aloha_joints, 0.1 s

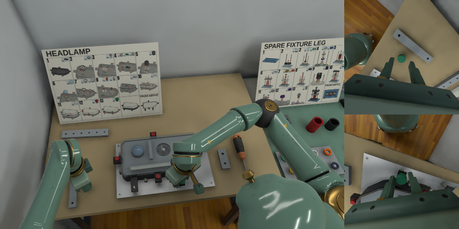R joints 113 7 -87 104 -120 112 49, 428 40 64, 0 0 -100, -20 98 0, 35. L joints 113 55 -90 92 -126 117 92, 574 333 64, 0 1 -100, 100 7 0, 40. Torso joints 169. Base. Camera 184 248 902, 49 -30 -82, -48 -88 4
[1.973, 0.957, -1.571, 1.602, -2.201, 2.045, 1.605, 0.37, 1.976, 0.115, -1.523, 1.814, -2.097, 1.961, 0.860, 0.32, 0.169, 0.000, 0.000, 0.000]

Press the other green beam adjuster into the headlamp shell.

[1.974, 0.958, -1.570, 1.602, -2.201, 2.045, 1.605, 0.37, 2.028, 0.114, -1.571, 1.813, -2.019, 1.884, 0.387, 0.32, 0.169, 0.000, 0.000, 0.000]
